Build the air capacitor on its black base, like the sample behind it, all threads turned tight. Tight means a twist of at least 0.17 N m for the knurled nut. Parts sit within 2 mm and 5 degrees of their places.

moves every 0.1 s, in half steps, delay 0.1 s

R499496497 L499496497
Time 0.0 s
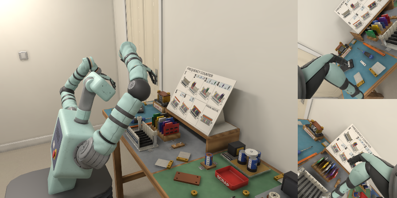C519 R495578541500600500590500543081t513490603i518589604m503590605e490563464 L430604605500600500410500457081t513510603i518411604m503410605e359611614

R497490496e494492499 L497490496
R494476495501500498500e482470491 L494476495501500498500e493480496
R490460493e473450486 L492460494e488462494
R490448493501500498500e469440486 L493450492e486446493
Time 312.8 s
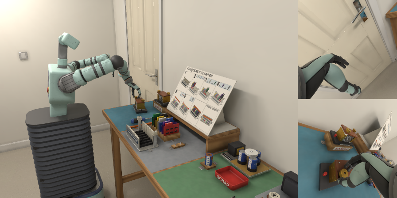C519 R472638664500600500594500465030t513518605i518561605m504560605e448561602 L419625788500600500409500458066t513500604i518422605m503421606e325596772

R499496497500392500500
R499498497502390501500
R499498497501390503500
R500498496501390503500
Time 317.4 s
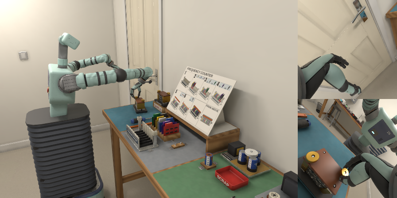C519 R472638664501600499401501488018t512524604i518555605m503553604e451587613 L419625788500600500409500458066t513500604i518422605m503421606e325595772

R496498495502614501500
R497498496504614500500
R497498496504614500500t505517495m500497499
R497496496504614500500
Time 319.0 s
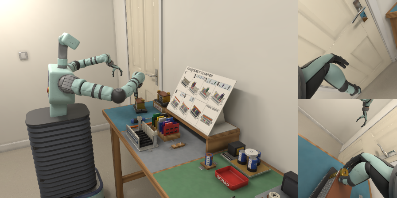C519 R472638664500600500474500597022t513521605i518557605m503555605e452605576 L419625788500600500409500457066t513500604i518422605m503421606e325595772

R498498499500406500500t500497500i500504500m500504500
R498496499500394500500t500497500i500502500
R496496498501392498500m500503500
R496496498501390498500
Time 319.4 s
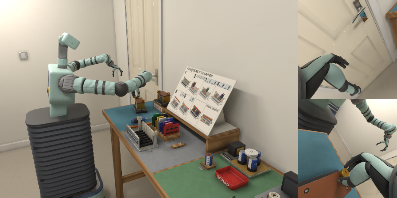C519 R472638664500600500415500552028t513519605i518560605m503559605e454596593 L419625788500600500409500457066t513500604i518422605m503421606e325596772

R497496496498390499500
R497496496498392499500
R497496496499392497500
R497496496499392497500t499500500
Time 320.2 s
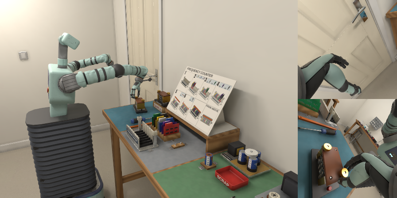C519 R472638664500600500454500411029t513518604i518560605m504561605e445576626 L419625788500600500409500458066t513500604i518422605m503421606e325595772

R498498495498392499500
R500496496500394500500e505466473
R500496496500394500500
R499496497500394500500
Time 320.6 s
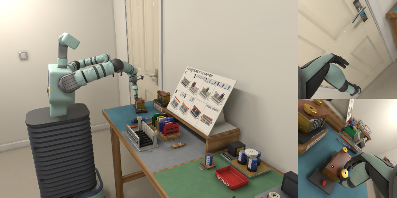C519 R472638664500600500535500406030t513518604i518560605m504561605e445567620 L419625788500600500409500458066t513500604i518422605m503421606e325595772

R499498497500394500500
R499498497500392500500e516482434
R499496497502394501500
R499498497502394501500
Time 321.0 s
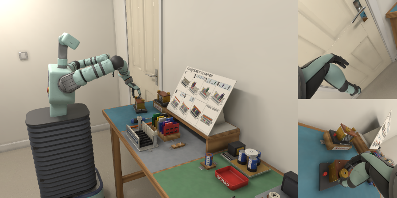C519 R472638664500600500592500462030t513518604i518560605m504561605e448561605 L419625788500600500409500458066t513500604i518422605m503421606e325596772

R499498497500392500500
R499498497500394500500
R499496497501394503500
R499498497501394503500
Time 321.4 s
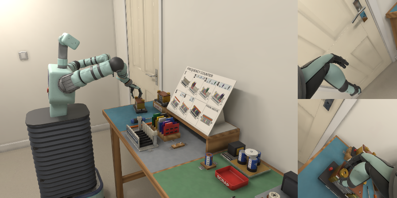C519 R472638664500600499591500542030t513518604i518560605m504561605e450562586 L419625788500600500409500458066t513500604i518422605m503421606e325596772

R501498498502400501500
R504498497502438501500
hold
hold
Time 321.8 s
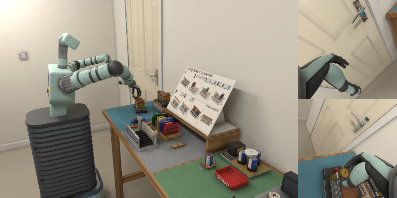C519 R472638664501600499561500580030t513518604i518560605m504561605e449564578 L419625788500600500409500457066t513500604i518422605m503421606e325596772

hold
Rt500505500i500496500m500496500
hold
Rt500505500i500496500m500496500
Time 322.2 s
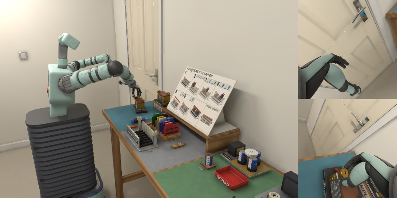C519 R472638664500600500561500579024t513521605i518557605m504558605e449564578 L419625788500600500409500458066t513500604i518422605m503421606e325596772

R498496499500502500500t500499500i500496500m500495500
Rt500499500i500501500
R498498499500504500500i500501500m500495500
R497498496503516499500m500495500
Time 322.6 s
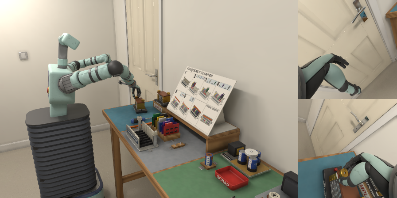C519 R472638664500600499563500578022t513520605i518557605m504554605e450564578 L419625788500600500409500458066t513500604i518422605m503421606e325596772

R497496496503530499500m500498500
R497496496500552500500t501508498i500496499m500498499
R497498496499574502500t501515496i499491498m500496498
R498498499500584500500t502522493i499487496m500493497
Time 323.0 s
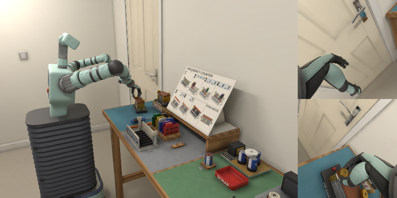C519 R472638664499600500587500549019t512523604i518556605m504553605e450563583 L419625788500600500409500457066t513500604i518422605m503421606e325596772

R498496499498586499500t503523492i499485495m500492496
R498496499498586499500
R499496497500586500500t504523492i500485495m500492497
R499496497501584498500
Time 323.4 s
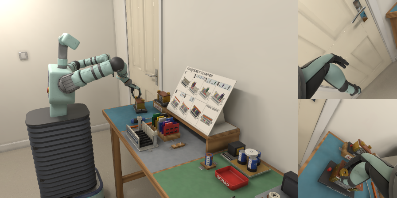C519 R472638664499600500599501486017t511524604i518554605m503552605e449562599 L419625788500600500409500457066t513500604i518422605m503421606e325596772

R499496497498584499500
R499496497498586499500
R499498497500586500500
R499498497500586500500t506524491
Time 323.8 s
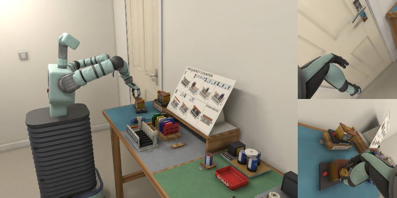C519 R472638664500600500571500430016t510524604i519554605m503551605e447563613 L419625788500600500409500457066t513500604i518422605m503421606e325596772

R499496497500584500500
R499496497500584500500
R499498497500586500500
R499498497500586500500
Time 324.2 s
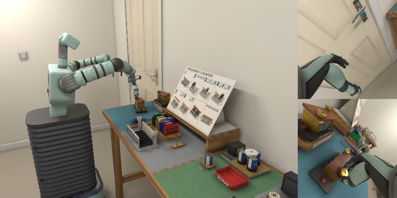C519 R471638664500600500514500401016t511524604i519554605m503551605e445569622 L419625788500600500409500457066t513500604i518422605m503421606e325596772

R499498497501584498500
R500498496501584498500
R498496495502586501500
R498498495502586501500
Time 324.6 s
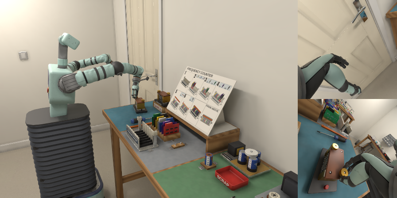C519 R471638664500600500452500412016t511524604i519554605m503551605e444576626 L419625788500600500409500457066t513500604i518422605m503421606e325596772

R498498495502586501500t507524491
R498498495502586501500
R498498495500580500500e519538467
R498496495500550500500
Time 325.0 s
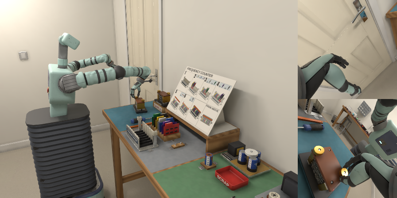C519 R472638665500600499410500457016t512524604i519554605m503551605e448583621 L419625788500600500409500458066t513500604i518422605m503421606e325595772

hold
hold
hold
R498498495502520501500t507524491i498485494m501494497
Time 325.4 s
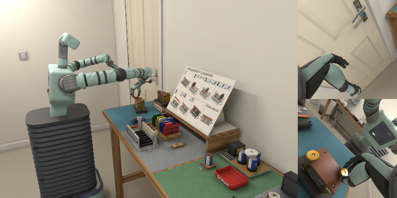C519 R472638665500600499407500464016t511524604i519554605m503551605e449584619 L419625788500600500409500458066t513500604i518422605m503421606e325595772

R501498494502536501500
R501496494500526500500
R499496493501510498500
hold
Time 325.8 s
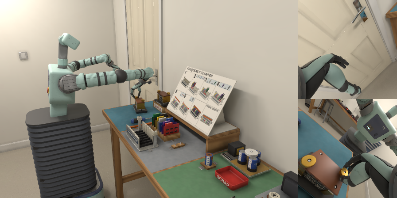C519 R472638665500600499402500481016t511525604i519555605m503551605e450585616 L419625788500600500409500458066t513500604i518422605m503421606e325595772

hold
R498498495502520501500
R498498495502536501500
R498496495500526500500
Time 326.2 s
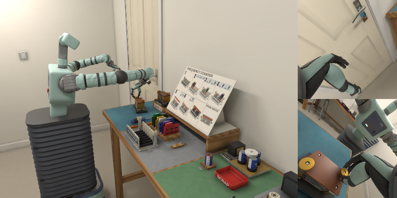C519 R472638665500600500400500494016t512525604i519555605m503551605e451587612 L419625788500600500409500458066t513500604i518422605m503421606e325595772

Rt508523491i498484494
hold
hold
R498498495503520499500
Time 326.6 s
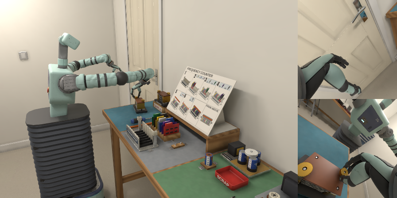C519 R472638665500600499400500498016t513524604i519555605m503551605e452588611 L419625788500600500409500458066t513500604i518422605m503421606e325595772

R498496495503536499500
R499496493500526500500
R498496495500510500500
hold
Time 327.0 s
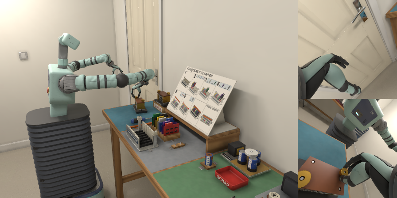C519 R472638665500600499401500515016t512524604i519555605m503551605e453590606 L419625788500600500409500458066t513500604i518422605m503421606e325595772

hold
R496498494502516501500
R496498494502528501500
R496496494500520500500
